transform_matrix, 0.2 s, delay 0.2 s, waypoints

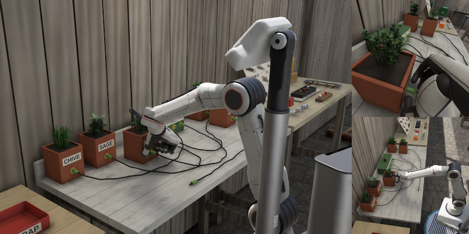R 719 36 885, 40 15 -91, 34 -94 -1, 23, tips 23 36 154, 24 98 157, 8 62 105, -14 58 92, -31 56 82. Base. Camera -609 769 1573, 80 -51 -33, -54 -84 0
matrix: 0.854 0.336 0.398 0.719 0.302 -0.942 0.148 0.036 0.425 -0.006 -0.905 0.885; gripper: 0.023; thumb: 0.023 0.036 0.154; index: 0.024 0.098 0.157; middle: 0.008 0.062 0.105; ring: -0.014 0.058 0.092; little: -0.031 0.056 0.082
base: 0.000 0.000 0.000

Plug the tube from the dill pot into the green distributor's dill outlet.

matrix: 0.853 0.336 0.398 0.715 0.302 -0.942 0.148 0.034 0.425 -0.006 -0.905 0.886; gripper: 0.022; index: 0.023 0.098 0.156; middle: 0.008 0.062 0.104; ring: -0.014 0.057 0.093; little: -0.030 0.055 0.084
